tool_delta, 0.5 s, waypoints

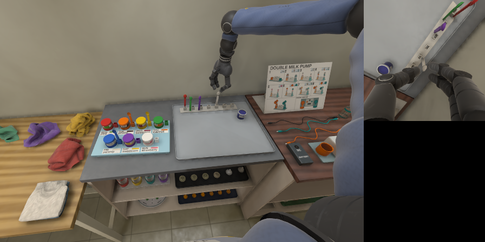R 223 553 809, 0 100 7, -62 -6 78, 19, tips 0 -22 177, 15 20 178, -15 20 178. Base. Head -15 46. Camera 719, 0 72 69, 100 0 0

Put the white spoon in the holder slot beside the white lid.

R497500504500499500499t500500500i500500500m500500500 B500500500
